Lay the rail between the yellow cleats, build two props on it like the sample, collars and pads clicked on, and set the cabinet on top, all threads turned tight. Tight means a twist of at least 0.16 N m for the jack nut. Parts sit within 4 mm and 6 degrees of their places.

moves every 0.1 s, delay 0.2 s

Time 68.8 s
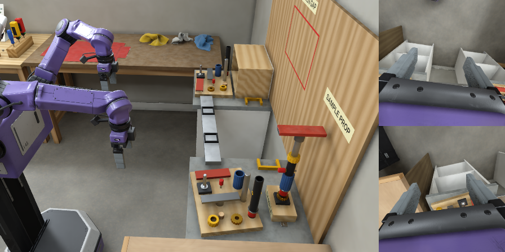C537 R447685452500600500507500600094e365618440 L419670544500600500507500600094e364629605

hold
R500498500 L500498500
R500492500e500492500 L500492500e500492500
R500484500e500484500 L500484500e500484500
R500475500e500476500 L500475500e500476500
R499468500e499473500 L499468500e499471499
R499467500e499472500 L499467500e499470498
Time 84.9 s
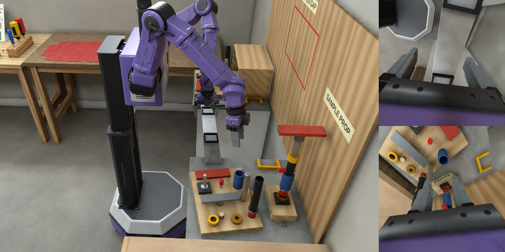C537 R550683471516598493539500592040e479580503 L527730579500600500600500500094e524608631

hold
hold
hold
hold
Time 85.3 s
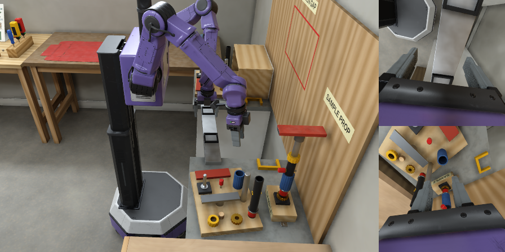C537 R550683472516598494538500592040e479580503 L527730580500600500600500500094e524608631

L502503500
L505507499
L510515498
L514523498
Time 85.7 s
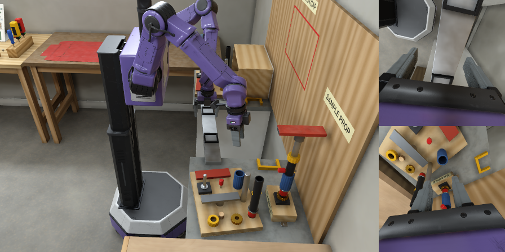C537 R550683472516598494538500592040e479580503 L527730580500600500600500500094e525609630

L514532498
L511538498
L506537499
L502532499e507523486
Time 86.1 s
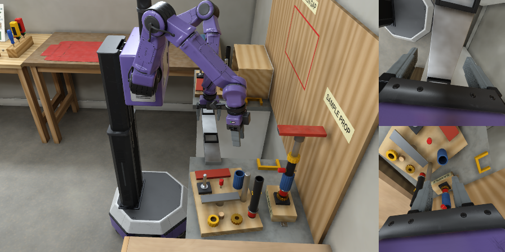C537 R550683472516598493538500592040e478580503 L531738579500600500600500500094e528616627

L500523500
L500515501
L500508500
hold
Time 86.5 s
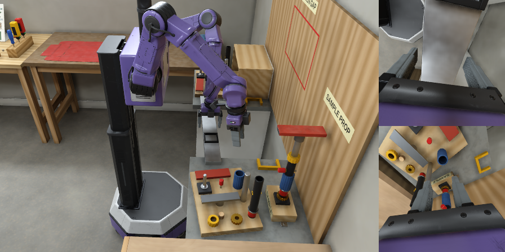C537 R550683472516598494538500592040e479580503 L532747579500600500600500500094e529621623

hold
L500500500500500500460
L500500501500500500460
L500500501500500500460
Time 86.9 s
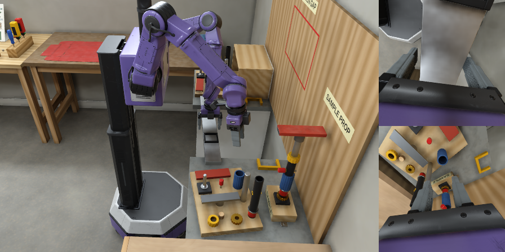C537 R550683472516598494538500592040e479580503 L532749579500600500600500500094e530622622

L500502501500500500460
L500501500500500500490
L500501500500500500490
L500501500500500500490
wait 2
